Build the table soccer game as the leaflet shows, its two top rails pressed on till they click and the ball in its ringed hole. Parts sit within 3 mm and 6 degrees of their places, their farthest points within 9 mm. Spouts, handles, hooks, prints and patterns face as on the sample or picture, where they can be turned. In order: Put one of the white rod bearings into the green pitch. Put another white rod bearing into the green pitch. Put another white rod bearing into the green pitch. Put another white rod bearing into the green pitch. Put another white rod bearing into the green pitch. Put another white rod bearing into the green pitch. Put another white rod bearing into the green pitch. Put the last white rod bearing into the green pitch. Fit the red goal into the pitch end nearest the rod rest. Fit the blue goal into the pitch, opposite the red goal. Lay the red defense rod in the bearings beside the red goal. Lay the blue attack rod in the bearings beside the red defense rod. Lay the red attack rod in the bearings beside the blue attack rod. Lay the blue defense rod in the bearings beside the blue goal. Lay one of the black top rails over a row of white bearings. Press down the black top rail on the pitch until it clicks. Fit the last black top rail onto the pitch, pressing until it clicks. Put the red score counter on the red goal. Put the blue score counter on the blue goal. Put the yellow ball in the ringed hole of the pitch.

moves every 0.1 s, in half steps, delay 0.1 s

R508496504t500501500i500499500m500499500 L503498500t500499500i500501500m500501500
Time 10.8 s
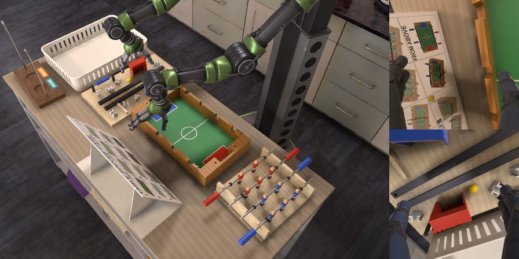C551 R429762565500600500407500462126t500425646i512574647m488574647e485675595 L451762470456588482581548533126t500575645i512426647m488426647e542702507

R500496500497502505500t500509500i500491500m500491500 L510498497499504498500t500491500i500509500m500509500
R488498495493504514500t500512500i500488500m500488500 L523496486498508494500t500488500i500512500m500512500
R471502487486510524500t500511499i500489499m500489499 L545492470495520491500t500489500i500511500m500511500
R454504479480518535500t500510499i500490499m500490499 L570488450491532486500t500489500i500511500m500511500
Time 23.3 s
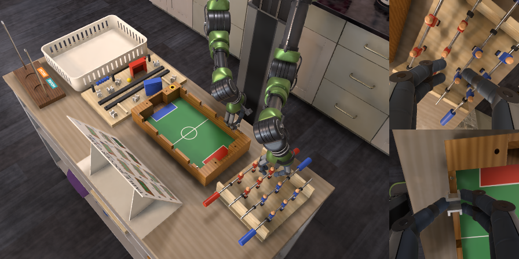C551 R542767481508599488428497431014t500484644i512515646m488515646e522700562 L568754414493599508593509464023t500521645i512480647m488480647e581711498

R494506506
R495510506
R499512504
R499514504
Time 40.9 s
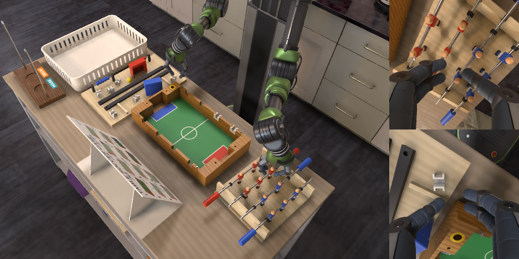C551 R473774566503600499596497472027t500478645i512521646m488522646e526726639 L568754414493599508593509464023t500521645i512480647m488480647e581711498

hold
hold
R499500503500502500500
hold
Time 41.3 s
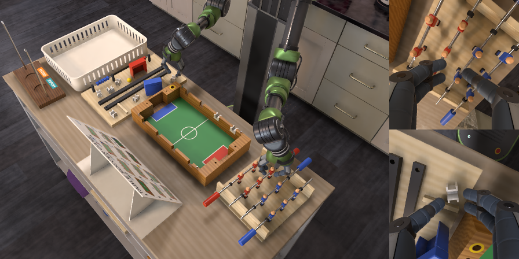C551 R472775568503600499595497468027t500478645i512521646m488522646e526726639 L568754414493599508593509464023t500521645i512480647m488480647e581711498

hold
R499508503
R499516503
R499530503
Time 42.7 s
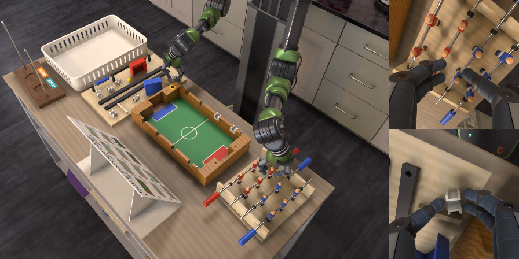C551 R471783568503600499595497468026t500478645i512521646m488521646e526726639 L568754414493599508593509464023t500521645i512480647m488480647e581711498

Rt500504500m500495500
Rt500504500i500495500m500495500
Rt500504500i500495500m500495500
Rt500499500i500498500m500499500
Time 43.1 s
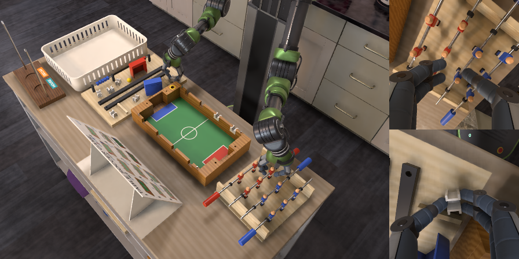C551 R471783568503600499595497468016t500482645i512516647m488516647e526726639 L568754414493599508593509464023t500521645i512480647m488480647e581711498

Rt500505498i500496498m500496498
Rt500512495i500492496m500492496
Rt500517493i500489495m500488495
Rt500515494m500489496
R501494502498498501500
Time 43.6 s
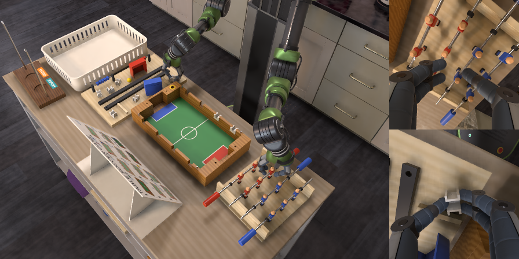C551 R471783568503600499595497468014t500484644i512514646m488515646e526726639 L568754414493599508593509464023t500521645i512480647m488480647e581711498

R502484499
R510464491500490500500m500488496
R519438475500480500500
R532416456500468500500
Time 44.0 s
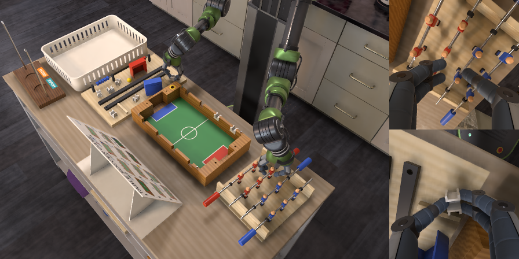C551 R472780567503600499596497471014t500484644i512514646m488515646e526726639 L568754414493599508593509464023t500521645i512480647m488480647e581711498

R545402437500456500500
R555402422500446500500
R564412410499438498500
R573434399499432498500
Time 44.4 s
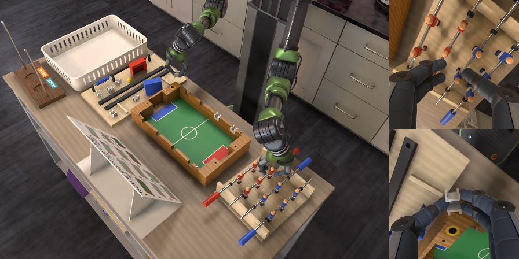C551 R479765556502600500600498495014t500484644i512514646m488515646e522727635 L568754414493600508593509464023t500521645i512480647m488480647e581711498

R579460391499428498500
R583484385499426498500
R585506383497428499500
R583522385497432499500
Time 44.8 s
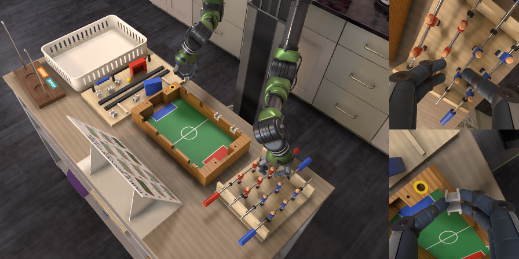C551 R492759538503600502594497534014t500484644i512514646m488515646e520727624 L568754414493600508593509464023t500521645i512480647m488480647e581711498

R579538391497438499500
R567542407497448499500
R551536429497462499500
R534526456499476498500
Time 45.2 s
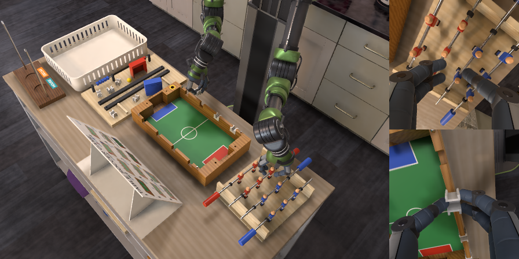C551 R504764521502600502577497564014t500484644i512514646m488515646e520726615 L568754414493599508593509464023t500521645i512480647m488480647e581711498

hold
hold
R502500499497498499500
R501500502
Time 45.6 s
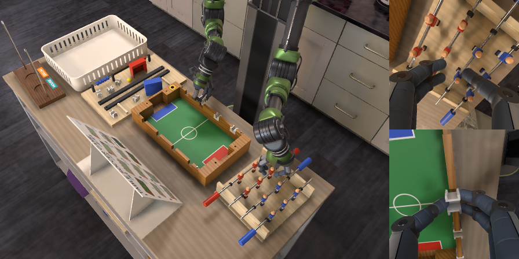C551 R507767517503600503572496569014t500484644i512514646m488515646e520726613 L568754414493599508593509464023t500521645i512480647m488480647e581711498

hold
hold
R499502504499502498500
R499504504499504498500
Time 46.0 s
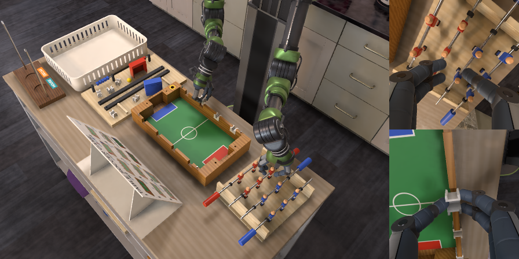C551 R507767516503600502572496570014t500484644i512514646m488515646e520726613 L568754414493599508593509464023t500521645i512480647m488480647e581711498

R499508504
R499510504
R499512504
R501512504
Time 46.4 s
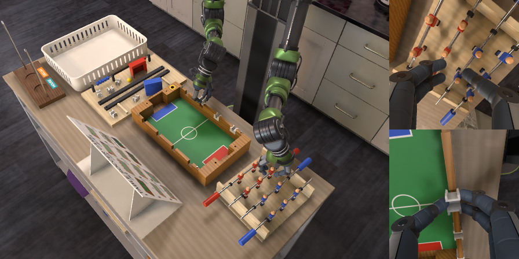C551 R507769517504600502573496568014t500484644i512514646m488515646e520726613 L568754414493599508593509464023t500521645i512480647m488480647e581711498

R501514502
R501514502
R501514502
R499514504
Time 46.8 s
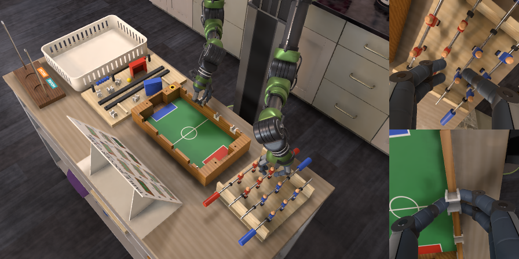C551 R507771517504600502573496568014t500484644i512514646m488515646e520726614 L568754414493599508593509464023t500521645i512480647m488480647e581711498

R499514504
R499514503
R501514502
R501514502
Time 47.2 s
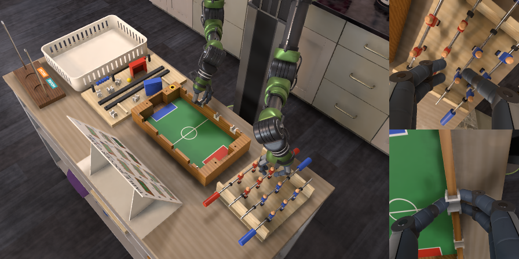C551 R507774517504600502573496568014t500484644i512515646m488515646e520726614 L568754414493599508593509464023t500521645i512480647m488480647e581711498

R501514502
R501512502
hold
hold
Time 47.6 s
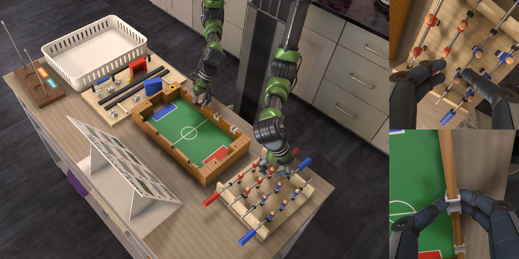C551 R507776517504600502573496568014t500484644i512515646m488515646e520726614 L568754414493599508593509464023t500521645i512480647m488480647e581711498

R499500504
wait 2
Rt500507498i500495499m500494498
Rt500500501i500499500m500499500
Rt500498500i500501500m500501500
Rt500498500i500503500m500503500
Rt500498499
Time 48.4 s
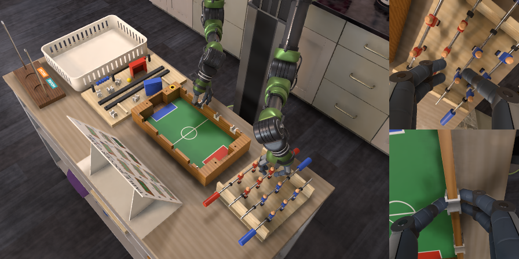C551 R507776517504600502573496568018t500482645i512516646m488517647e520726614 L568754414493599508593509464023t500521645i512480647m488480647e581711498

hold
Rt500499500i500502500m500502500
R501498502t500499501i500502500m500502500
R501492502t500499501i500502500m500502500
R501484502t500499501
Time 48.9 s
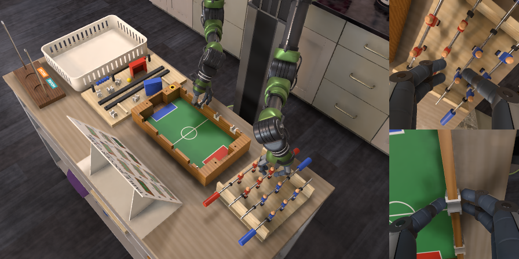C551 R507776517504600502573496568023t500480645i512520646m488520647e520726614 L568754414493599508593509464023t500521645i512480647m488480647e581711498

R497468503500502500500
R491452505500504500500t500499500
R472442511500514500500
R445442518500526500500
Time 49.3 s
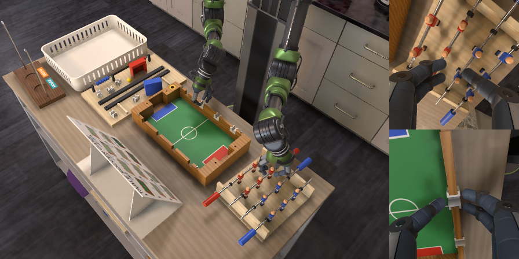C551 R506769517504600502575496567024t500479645i512520646m488520647e520726614 L568754414493599508593509464023t500521645i512480647m488480647e581711498

R414452525500540500500
R386462532501552502500
R367470538503562501500
R360474540503566501500
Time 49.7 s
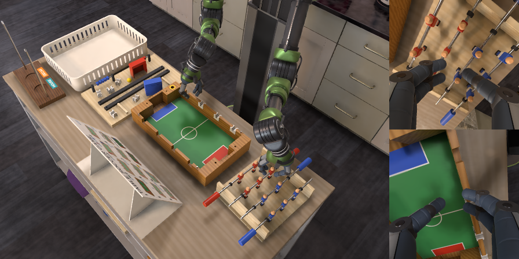C551 R487762522504600501591496541024t500478645i512520646m488520647e517726612 L568754414493599508593509464023t500521645i512480647m488480647e581711498

R356476542501566502500
R356476542501566502500
R356478544501566504500
R356482544503566503500
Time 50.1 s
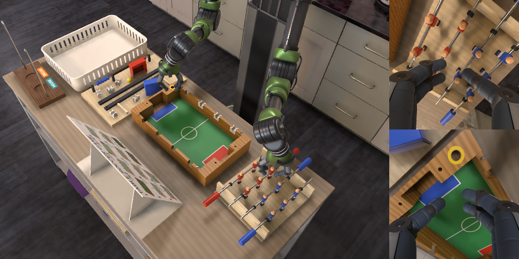C551 R466759528504600500599496509025t500478645i512520646m488520647e512724607 L568754414493599508593509464023t500521645i512480647m488480647e581711498

R356492544503564501500
R356504542501562502500
R356516542501560502500
R358524543501560502500
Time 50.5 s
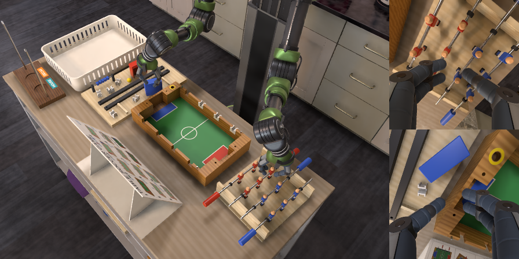C551 R440760535504600499595496470025t500478645i512520646m488520647e503722601 L568754414493599508593509464023t500521645i512480647m488480647e581711498

R358528543501558502500
R358530543501556502500
R358530541501554502500
R358530541501554502500
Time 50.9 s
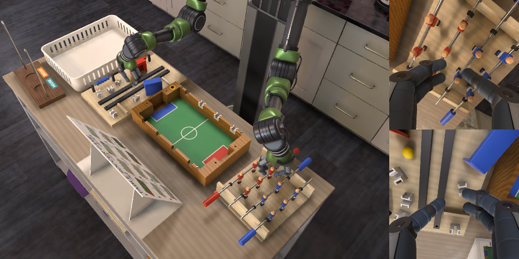C551 R417765541503600498581497441025t500478645i512520646m488520647e490716595 L568754414493599508593509464023t500521645i512480647m488480647e581711498

R368532540499550503500
R384536537499542503500
R413538530498532501500
R443536520500520500500
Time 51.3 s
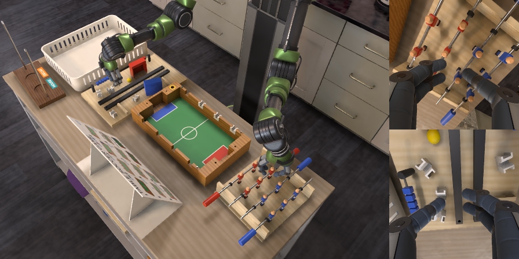C551 R398771546503600497565496424025t500478645i512520646m488520647e476707590 L568754414493600508593509464023t500521645i512480647m488480647e581711498

R472526511500512500500
R489514506
hold
hold
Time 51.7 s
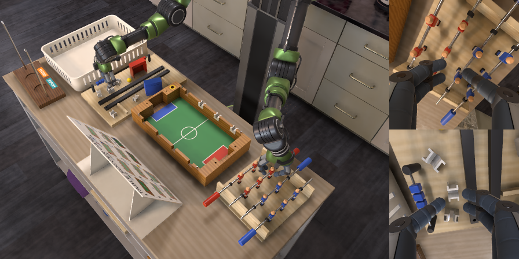C551 R396774547503600498563496422025t500478645i512520646m488520647e472704588 L568754414493600508593509464023t500521645i512480647m488480647e581711498

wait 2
R501502502
R501506502
R501510502501498502500
R501512502
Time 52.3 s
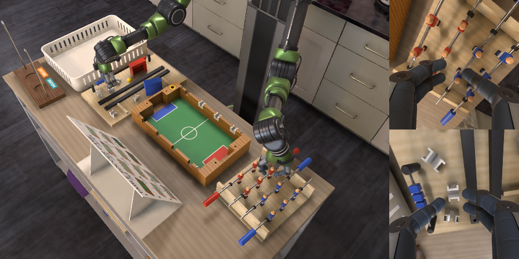C551 R396775547502600498563497422025t500478645i512520646m488520647e472704588 L568754414493600508593509464023t500521645i512480647m488480647e581711498

R503514501
R503514501
R501514502
R501512504
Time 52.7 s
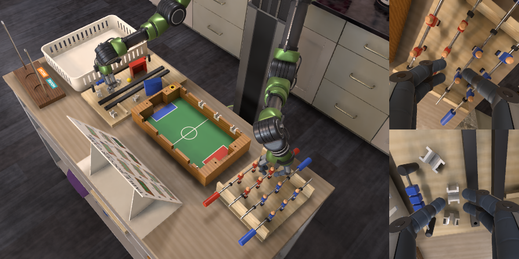C551 R396777546502600498563497423025t500478645i512520646m488520647e472703588 L568754414493600508593509464023t500521645i512480647m488480647e581711498

R501514504
R501514504
R501514502
R503514503
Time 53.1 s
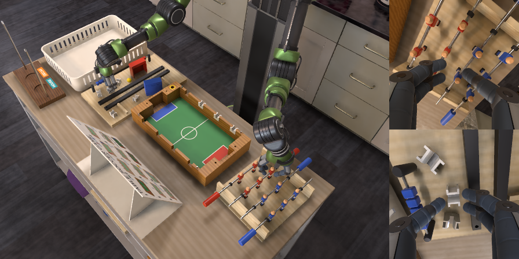C551 R396780546502600498563497423025t500478645i512520646m488520647e471703587 L568754414493600508593509464023t500521645i512480647m488480647e581711498

R503512503
R503512503
R501508502
R501504502
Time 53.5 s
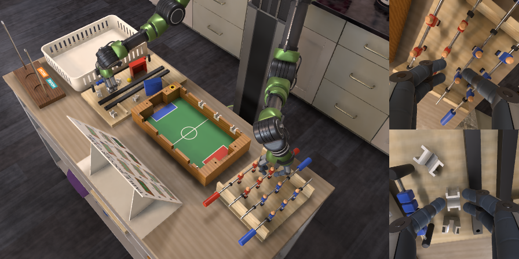C551 R396782546502600498563497423025t500478645i512520646m488520647e471702587 L568754414493600508593509464023t500521645i512480647m488480647e581711498

hold
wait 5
R501496504
hold
hold
